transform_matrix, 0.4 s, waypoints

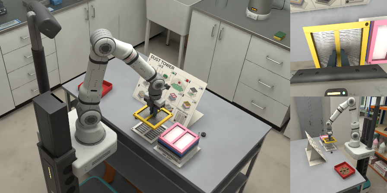R 363 -169 994, 0 0 -100, 1 -100 0, 11. Base. Camera -716 -1026 2283, 58 50 -65, 68 -73 6
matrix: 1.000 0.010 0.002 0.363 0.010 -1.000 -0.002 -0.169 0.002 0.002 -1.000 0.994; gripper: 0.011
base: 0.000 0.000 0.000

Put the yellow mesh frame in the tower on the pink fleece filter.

matrix: 1.000 0.007 0.001 0.361 0.007 -1.000 -0.001 -0.240 0.001 0.001 -1.000 1.054; gripper: 0.008
